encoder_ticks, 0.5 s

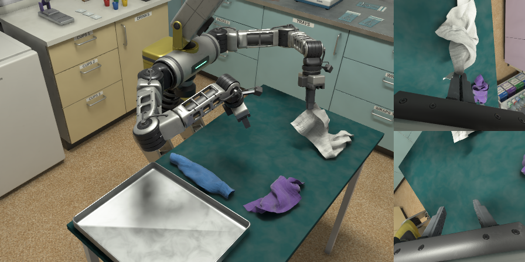R joints 89 53 -70 123 106 -77 18, 365 -92 181, 7 50 -87, 80 -54 -25, 58. L joints 95 37 -78 89 92 -85 104, 529 121 183, 23 -25 -94, 73 -59 34, 3. Torso joints 362. Base. Camera 881 -1111 1003, -45 64 -62, 81 58 1
3062,2654,1246,3447,3253,1177,2258,58,3128,2465,1164,3062,3092,1078,3227,3,362,0,0,2048

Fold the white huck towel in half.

2973,2714,1306,3452,3305,1299,2065,58,3158,2558,1234,3155,3143,1091,3064,3,362,0,0,2048
